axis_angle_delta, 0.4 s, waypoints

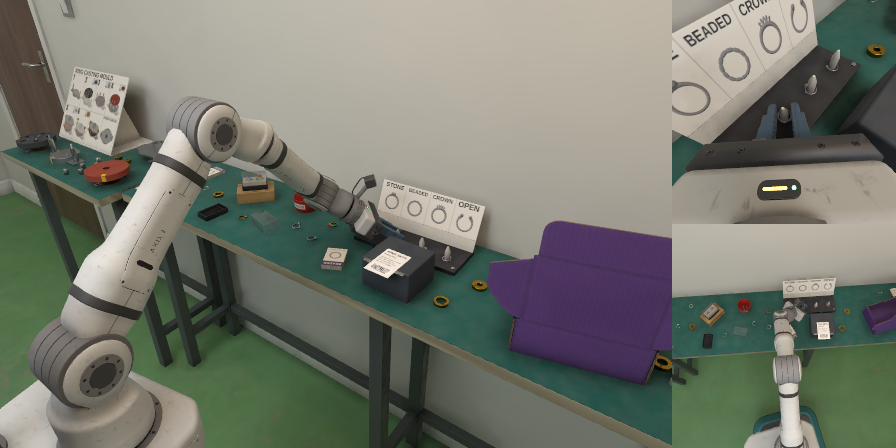R 731 -258 834, 45 -68 -58, -84 -55 0, 20. Base. Camera -222 -592 1442, 77 41 -50, 45 -89 -3

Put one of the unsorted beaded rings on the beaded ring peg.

position: -0.1 0.0 -0.5; gripper: 3.8
